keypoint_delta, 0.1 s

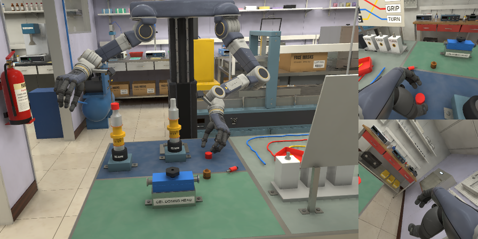R -381 240 947, -23 86 -45, -1 -46 -89, 48, tips 15 15 124, 24 78 126, 6 78 125, -10 40 66, -22 39 60. L 102 442 1038, -46 83 -32, -56 0 83, 44, tips 15 -17 125, 24 -77 125, 6 -77 125, -10 -40 66, -22 -39 60. Base. Camera 488, -1 30 95, 100 3 0

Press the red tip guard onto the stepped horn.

R456511494495495486498488489t500499500m500500500r500499499l500500500 L500499500498501503503501496t500500500i500500500m500500500r499500500l500500500
